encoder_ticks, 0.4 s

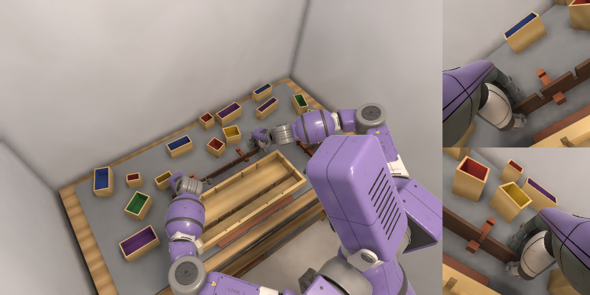R joints 128 48 -117 99 54 -54 77, 607 -229 54, 0 -1 -100, 99 -16 0, 20, tips 15 30 124, 24 64 125, 6 64 125, -10 40 67. L joints 113 35 -95 79 60 -52 46, 666 137 53, 0 0 -100, -99 16 0, 20, tips 15 -29 125, 23 -64 125, 6 -65 125, -10 -40 66. Torso joints 388. Base. Camera 168 401 1104, 42 -40 -81, -68 -73 0
3505,2597,719,3169,2660,1431,2920,20,15,30,124,24,64,125,6,64,125,-10,40,67,3333,2447,972,2950,2735,1453,2572,20,15,-29,125,23,-64,125,6,-65,125,-10,-40,66,388,0,0,2048

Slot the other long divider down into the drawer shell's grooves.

3504,2597,720,3169,2659,1431,2921,20,14,30,124,24,64,125,6,64,125,-10,40,66,3334,2447,972,2949,2734,1453,2572,0,17,-44,121,21,-57,123,4,-58,122,-10,-40,66,388,0,0,2048
